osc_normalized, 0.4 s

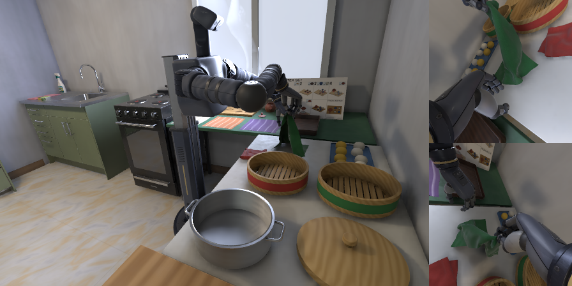R 451 22 216, -1 0 -100, 74 67 -1, 0, tips 15 52 120, 24 57 125, 4 51 122, -12 51 122, -28 53 109. L 406 208 88, -1 1 -100, -74 68 1, 35, tips 15 -22 124, 21 -72 125, 4 -71 125, -13 -72 122, -28 -74 109. Base. Camera 528 -1026 521, -38 84 -39, 92 38 -8

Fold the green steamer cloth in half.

[0.023, 0.023, 0.124, 0.000, 0.000, 0.000, 1.00, 0.000, 0.000, 0.000, 0.000, 0.000, 0.000, 0.000, 0.000, 0.000, 0.000, 0.000, 0.000, 0.000, 0.000, 0.000, 0.000, 0.000, 0.000, 0.000, 0.000, 0.000, 0.29, 0.000, 0.000, 0.000, 0.000, 0.000, 0.000, 0.000, 0.000, 0.000, 0.000, 0.000, 0.000, 0.000, 0.000, 0.000, 0.000, 0.000, 0.000]
